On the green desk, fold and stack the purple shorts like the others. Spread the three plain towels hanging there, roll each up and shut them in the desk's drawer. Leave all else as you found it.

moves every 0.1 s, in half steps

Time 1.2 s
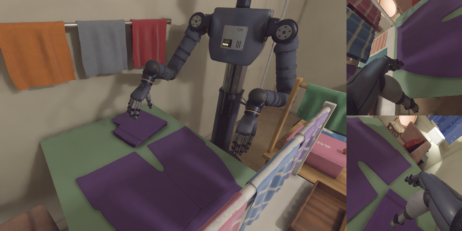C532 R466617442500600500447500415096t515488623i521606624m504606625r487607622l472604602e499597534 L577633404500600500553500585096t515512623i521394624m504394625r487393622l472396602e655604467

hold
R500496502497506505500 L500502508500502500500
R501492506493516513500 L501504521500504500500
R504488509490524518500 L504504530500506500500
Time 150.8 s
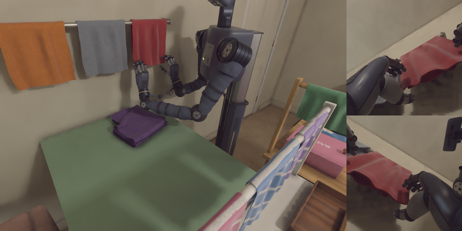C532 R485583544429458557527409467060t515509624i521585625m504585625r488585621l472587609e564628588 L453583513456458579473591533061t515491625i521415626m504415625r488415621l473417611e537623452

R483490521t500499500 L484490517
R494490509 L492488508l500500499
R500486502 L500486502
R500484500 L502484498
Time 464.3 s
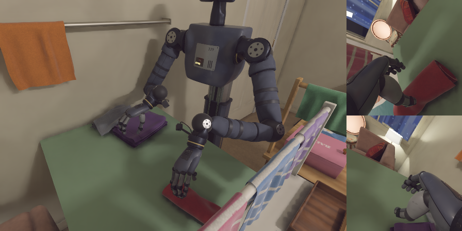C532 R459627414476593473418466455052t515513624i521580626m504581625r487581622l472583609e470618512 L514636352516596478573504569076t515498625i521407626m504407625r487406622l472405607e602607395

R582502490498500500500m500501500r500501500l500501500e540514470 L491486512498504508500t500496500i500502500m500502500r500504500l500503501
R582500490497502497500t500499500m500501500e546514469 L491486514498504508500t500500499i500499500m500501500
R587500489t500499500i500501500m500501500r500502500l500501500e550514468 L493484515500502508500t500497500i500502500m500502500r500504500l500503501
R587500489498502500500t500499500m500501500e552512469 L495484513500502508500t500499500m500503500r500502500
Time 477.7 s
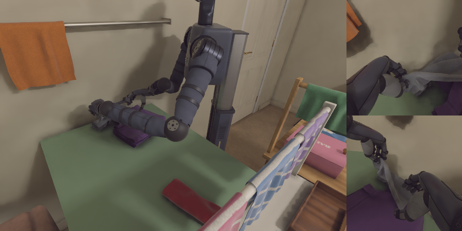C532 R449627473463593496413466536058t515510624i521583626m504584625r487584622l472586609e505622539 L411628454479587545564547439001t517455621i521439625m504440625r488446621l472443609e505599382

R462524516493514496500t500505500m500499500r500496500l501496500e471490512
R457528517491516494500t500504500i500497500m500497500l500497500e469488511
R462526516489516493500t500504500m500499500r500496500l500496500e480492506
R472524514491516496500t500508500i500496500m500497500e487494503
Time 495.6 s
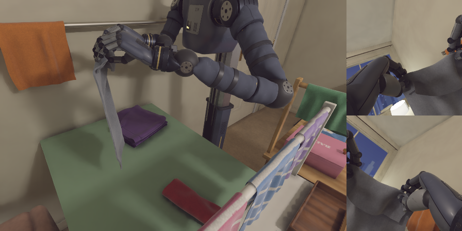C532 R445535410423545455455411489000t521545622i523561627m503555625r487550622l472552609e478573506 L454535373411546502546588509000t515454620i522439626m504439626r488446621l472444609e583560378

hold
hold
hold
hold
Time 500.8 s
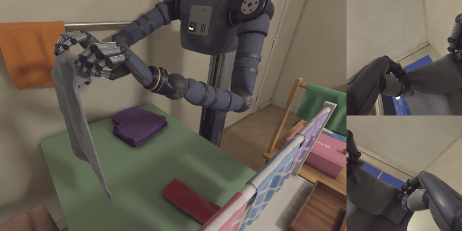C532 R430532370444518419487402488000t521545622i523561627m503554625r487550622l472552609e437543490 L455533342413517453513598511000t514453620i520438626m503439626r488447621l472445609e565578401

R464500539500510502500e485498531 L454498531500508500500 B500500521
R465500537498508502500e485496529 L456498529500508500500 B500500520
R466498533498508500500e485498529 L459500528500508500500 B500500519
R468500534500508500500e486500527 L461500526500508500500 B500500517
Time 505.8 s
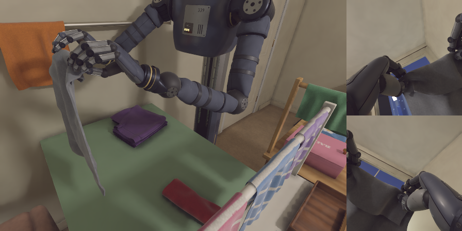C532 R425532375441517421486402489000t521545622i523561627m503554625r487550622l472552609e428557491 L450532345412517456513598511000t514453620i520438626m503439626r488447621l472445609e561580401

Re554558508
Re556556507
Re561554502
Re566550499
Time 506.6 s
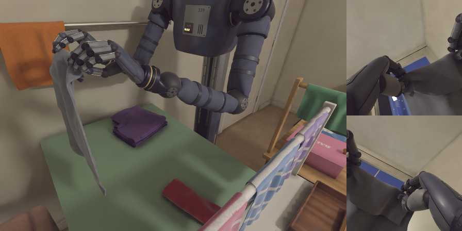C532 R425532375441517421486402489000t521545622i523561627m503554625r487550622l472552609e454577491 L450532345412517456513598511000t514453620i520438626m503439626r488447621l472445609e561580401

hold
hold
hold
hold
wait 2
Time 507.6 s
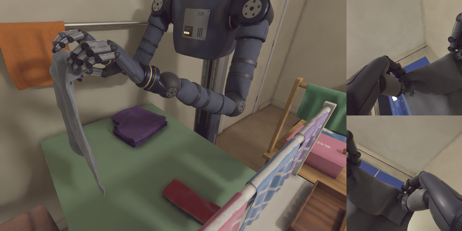C532 R425532375441517421486402489000t521545622i523561627m503554625r487550622l472552609e453580490 L450532345412517456514598511000t514453620i520438626m503439626r488447621l472445609e559582401

Re491522488 Le485526501
Re491524488 Le482530500
Re487526485 Le478532499
Re485526484 Le476532499
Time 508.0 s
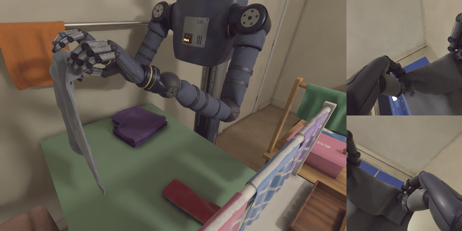C532 R425532375441517421486402489000t521545622i523561627m503554625r487550622l472552609e451585487 L450532345412517456514598511000t514453620i520438626m503439626r488447621l472445609e555589401

Re485526484 Le476532499
Re483524484 Le476532499
Re483524484 Le474530498
Re484524482 Le474530498
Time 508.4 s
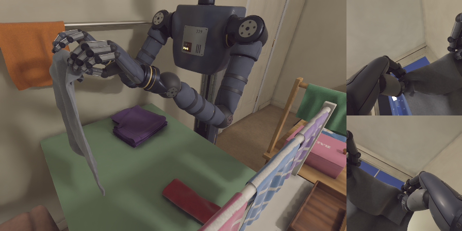C532 R425532375441517421486402489000t521545622i523561627m503554625r487550622l472552609e448591484 L450532345412517456514598511000t514453620i520438626m503439626r488447621l472445609e550596400

Re484522482 Le474530496
Re484522482 Le474528496
Re483520484 Le475526494
Re485516484 Le479522495
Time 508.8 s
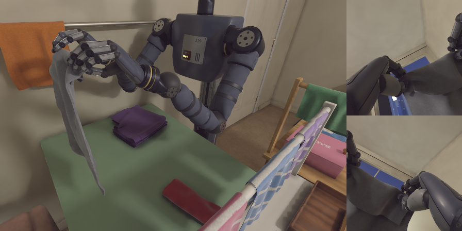C532 R425532375441517421486402489000t521545622i523561627m503554625r487550622l472552609e444596480 L450532345412517456514598511000t514453620i520438626m503439626r488447621l472445609e544602399

R500500500e489514487 Le482518496
Re492512490 Le486514497
Re494510492 Le488512497
hold
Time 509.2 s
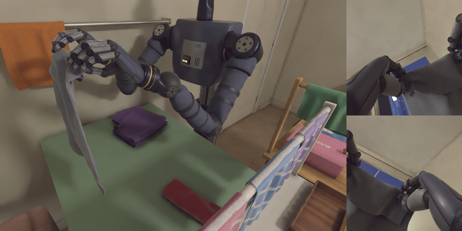C532 R425532375441517421486402489000t521545622i523561627m503554625r487550622l472552609e442599477 L450532345412517456514598511000t514453620i520438626m503439626r488447621l472445609e541606398

Re497504497 L500502500e496506499
hold
hold
hold
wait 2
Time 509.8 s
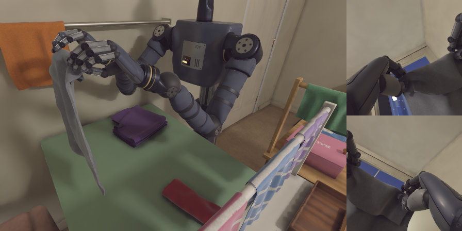C532 R425532375441517421486402489000t521545622i523561627m503554625r487550622l472552609e441599477 L450532345412517456513598511000t514453620i520438626m503439626r488447621l472445609e540606398

R480508479498500502500 L480502481498500502500
R460516458497500503500 L459504462497500503500
R457522453497500505500e499492487 L455508455497500505500
R460526458495500505500e487486495 L460510460497500505500
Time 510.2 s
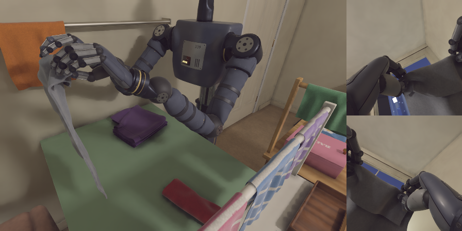C532 R418535368440514421489401491000t521545622i523561627m503554625r487550622l472552609e442598475 L443533339411514456511599509000t514453620i520438626m503439626r488447621l472445609e540602392

R468528470495500505500e493492496 L470510471497500505500
R478528481497500505500e505502497 L476512480497500505500
R485534486e502502502 L483522486
R487540487e501504506 L486530489
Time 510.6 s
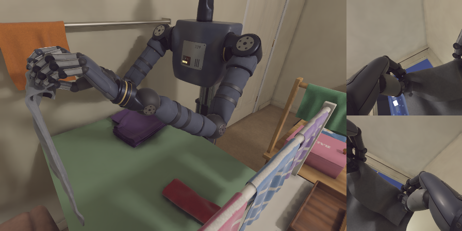C532 R413542362440510421492401493000t521545622i523561627m503554625r487550622l472552609e441597474 L437536333411510456508599507000t514453620i520438626m503439626r488447621l472445609e541599387

R488544489e505508505 L490540490
R493544494 L493544494
R500538500500500498500 L500540502500500498500
R509532506503500497500 L507532506503500497500
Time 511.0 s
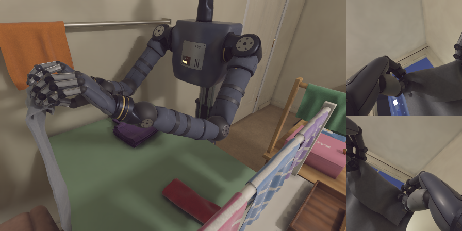C532 R411551361440511421491401493000t521545622i523561627m503554625r487550622l472552609e443600476 L435546332411511455509599507000t514453620i520438626m503439626r488447621l472445609e544600386

R514528511505500495500 L514528511503500495500
R517526516505500495500 L517526516503500495500
R519526517503500497500 L519526517503500495500
R521528517503500495500 L521528517505500495500
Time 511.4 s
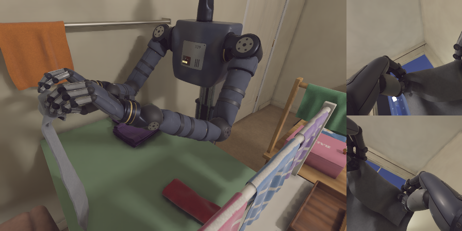C532 R414558364440515421488401490000t521545622i523561627m503554625r487550622l472552609e445603480 L439552335412516456513599510000t514453620i520438626m503439626r488447621l472445609e547605390

R521530517506500493500 L522530519506500493500
R522528519508500492500 L524530520506500491500
R524530520509500490500 L526530522509500490500
R526530522509500490500 L528532523510500490500
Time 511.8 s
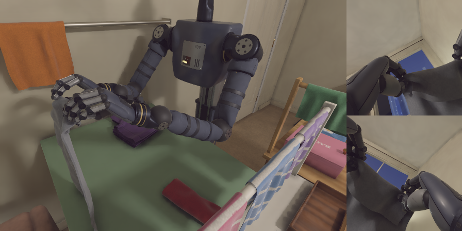C532 R419565368442524422481403485000t521545622i523561627m503554625r487550622l472552609e448607484 L444559339413524457519597515000t514453620i520438626m503439626r488447621l472445609e551610397

R528530523509500490500e507512524 L529534525509500490500
R527532525509500490500 L531534528509500490500
R527534525509500490500 L531534528509500490500
R530534523509500490500 L531534526509500490500
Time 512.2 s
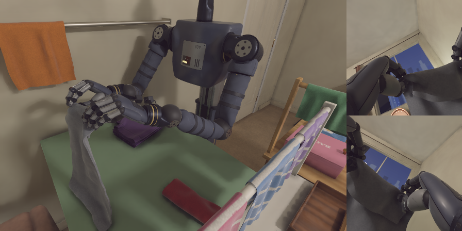C532 R426572373444533424474406478000t521545622i523561627m503554625r487550622l472552609e451610490 L451567345415533459526594522000t514454621i520438626m503439626r488447621l472445609e555616407

R530534523511500488500 L531534526511500488500
R530534523514500485500 L533536526512500484500
R529536525514500485500 L533536528514500485500e532512522
R529538525514500485500 L531538528514500485500e544510506
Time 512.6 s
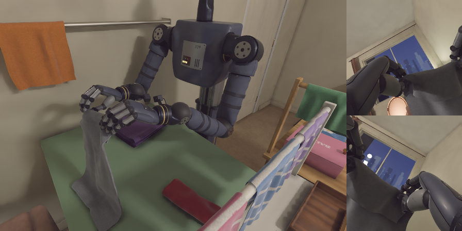C532 R432581379448546428464412470000t521545622i523561627m503554625r487550622l472552609e454613495 L458576351420546462536588530000t514454621i520439626m503439626r488447621l472445609e560619414

R531538526514500485500 L533540528514500483500t504483492e549508499
R533538526514500483500 L535540528514500483500e552504496
R533538528514500483500 L535540528512500484500e558500491
R533540528514500485500 L534540530512500484500e558498491
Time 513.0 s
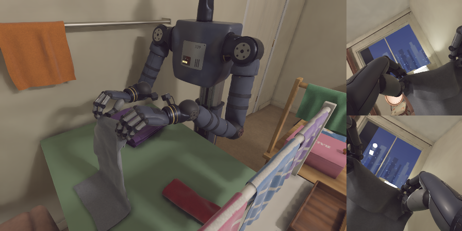C532 R440590385455559433453421461000t521544622i523560627m503554625r487550622l472552609e458616499 L466585357426559467546580539000t514454621i520439626m503440626r488447621l472445609e572620413

R535542528514500485500 L536542531514502485500
R531540526512500484500e516508518 L533540528514502485500
R519524517e508504510 L521524517509500490500
R505508505502500498500
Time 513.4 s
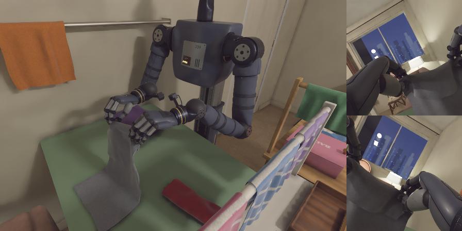C532 R446598390461568438446429455000t521544622i523560627m503554625r487550622l472552609e461617503 L473593363433569473554571545000t514454621i520439626m503440626r488447621l472445609e580620415

L498502500
hold
hold
hold
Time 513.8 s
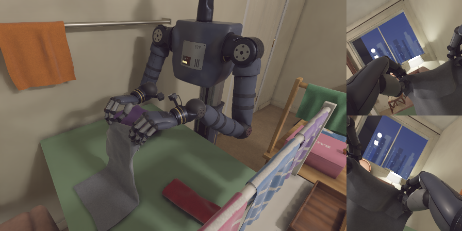C532 R446598390461569438446429455000t521544622i523560627m503554625r487550622l472552609e461617503 L473594363433569473554570546000t514454621i520439626m503440626r488447621l472445609e580620415

B496500500
B483500500
B468500500
Rl500499500 B459500500
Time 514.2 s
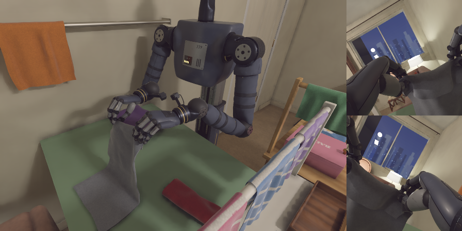C532 R450599394462569439446429454000t521544622i523560627m503554625r487550622l472552609e466617508 L477595368433570474555570546000t514454621i520439626m503440626r488447621l472445609e585620420

B460500500
B469500500
B485500500
hold
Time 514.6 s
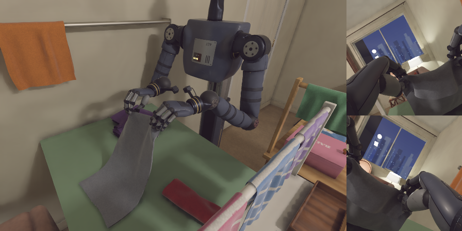C532 R461597407461568438446428455000t521544622i523560627m503554625r487550622l472551609e475617518 L488593380433569473554571545000t514454621i520439626m503440626r488447621l472445609e594620430

hold
hold
R505494505500500500500
hold
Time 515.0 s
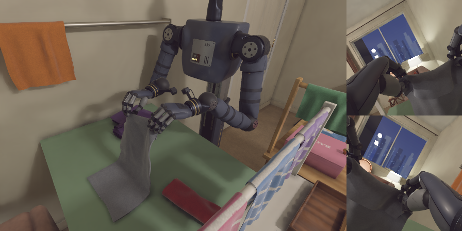C532 R460598405461569438446429455000t521544622i523560627m503554625r487550622l472551609e475617518 L486594378433569473554571546000t514454621i520439626m503440626r488447621l472445609e593620430

hold
hold
hold
R502500502
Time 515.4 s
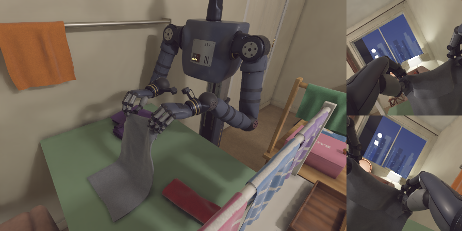C532 R459598405462569439446429455000t521544622i523560627m503554625r487550622l472551609e475617518 L486594378433569473554570546000t514454621i520439626m503440626r488447621l472445609e594620430

R502498502
hold
R506512499505500495500 L506514501505500495500
R516530502511500486500 L516532504511500486500
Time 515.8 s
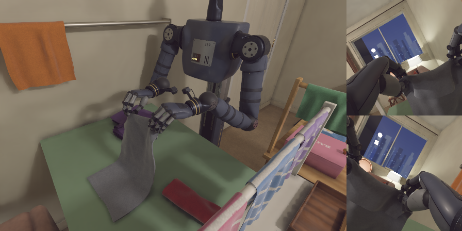C532 R460599405462570440445431454000t521544622i523560627m503554625r487550622l472551609e475618518 L487595379434570474555569547000t514454621i520439626m503440626r488447621l472445609e594620430

R521540505514500483500 L523540505514500483500
R523540509514500483500 L527540508514500483500
R524540512517500481500 L526542512515500481500
R524540512517500481500 L524544514515500481500
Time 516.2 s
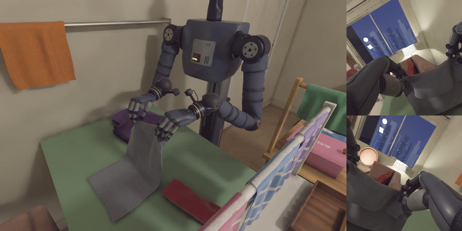C532 R466609407473581448436445446000t521544622i523560627m503554625r487550622l472551609e479619517 L493605381444581483564555554000t514455621i520439626m503440626r488447621l472445609e598620430

R524538514515500481500e510504500 L526544514514500483500
R523538516515500481500i497480492e495500503 L527544516517500481500
R526540520517500479500e484494500 L528546521517500479500r500501500
R526540522519500478500e490496500 L527548525520500476500
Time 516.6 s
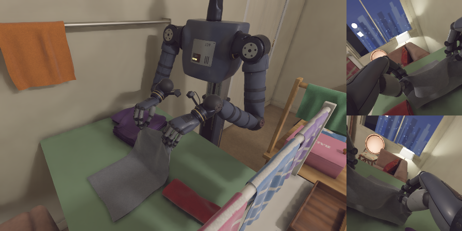C532 R472618411486590458429462441000t520544622i522560627m503554624r487550622l472551609e479619518 L499615385457590493571539559000t514455621i520439626m503440626r488447621l472445609e602620431

R527540525522500476500e506502499 L531548528522500474500
R531540526522500474500e515504499 L533548528520500474500
R533538526522500474500t499522489e505502497 L533548528520500474500
R529536525522500474500e489496495 L531546526522500474500
